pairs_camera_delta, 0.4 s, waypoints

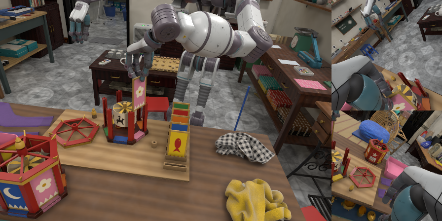R -422 -365 1139, -8 84 54, -27 50 -82, 26, tips 22 35 153, 30 82 155, 6 81 154. L -101 -134 874, -8 83 55, 81 37 -45, 0, tips 21 -47 153, 29 -67 155, 6 -68 154. Camera 694, 8 -84 -54

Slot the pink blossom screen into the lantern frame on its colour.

R: position x=+0 y=+0 z=+0 grip=-1 thumb thumb_x=+0 thumb_y=+0 thumb_z=+0 index index_x=+0 index_y=+0 index_z=+0 middle middle_x=+0 middle_y=+0 middle_z=+0 | L: position x=-7 y=+65 z=+41 rotation rx=+0.0 ry=+0.0 rz=+0.0 grip=-1 thumb thumb_x=+1 thumb_y=-13 thumb_z=-4 index index_x=+0 index_y=+10 index_z=-4 middle middle_x=+0 middle_y=+5 middle_z=-2
